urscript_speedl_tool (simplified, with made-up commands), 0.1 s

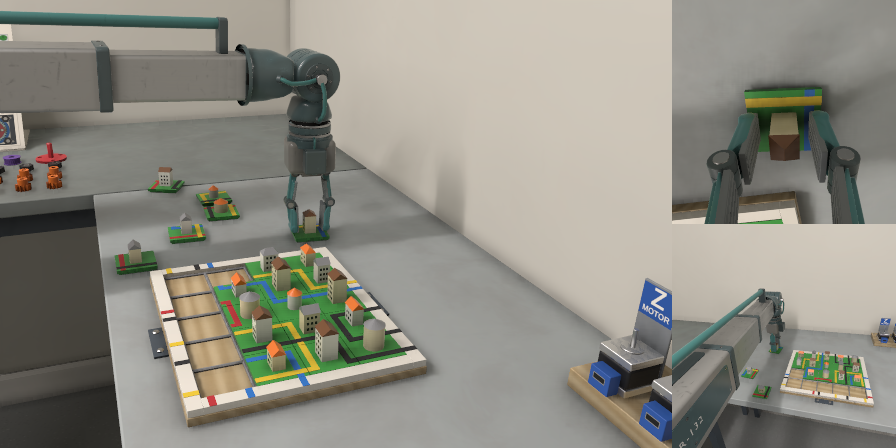R -34 378 938, 0 100 0, 97 0 24, 37. Base. Camera 404, 1 38 93, 100 -2 0

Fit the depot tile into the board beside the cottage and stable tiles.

speedl(in_tool([0.000, 0.000, 0.000, 0.00, 0.00, 0.00]), a=5)
rq_move(254)
set_base([0.000, 0.000, 0.00])
